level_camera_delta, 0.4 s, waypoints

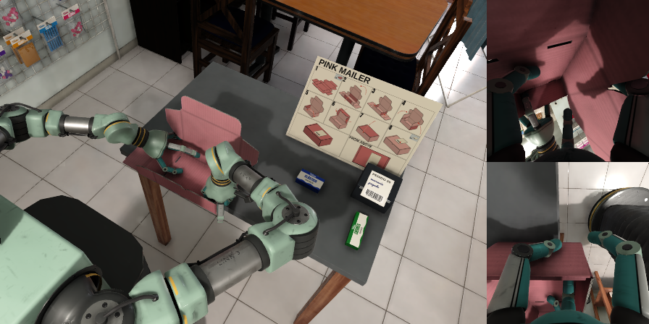R -3 929 532, -1 100 1, -85 0 -53, 46, tips 0 -20 145, 38 22 146, -25 16 146. L -119 900 696, 83 56 5, -7 2 100, 104, tips 0 63 147, 48 -28 146, -54 -31 147. Base. Camera 1753, 6 80 60, 100 -7 0

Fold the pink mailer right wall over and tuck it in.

R505502500499501499456t500528486i467481488m539477476 L495523501502499502528t500499500i551491482m501501500 B500500500
